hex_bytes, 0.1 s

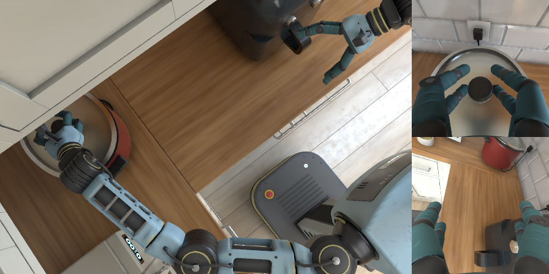R 260 793 331, -74 63 -25, -57 -37 73, 112, tips 19 -66 131, 19 66 131, -19 66 131, -19 -66 131. L -400 844 167, -56 57 59, 72 -1 69, 29, tips 19 23 131, 19 -23 131, -19 -26 132, -19 26 132. Camera 1096, -1 99 16, 100 1 0

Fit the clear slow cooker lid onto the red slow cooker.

8008008008008008000008008008008008008008008008008008008007E77FF810800800800BB6800800800800800800800800800800800800
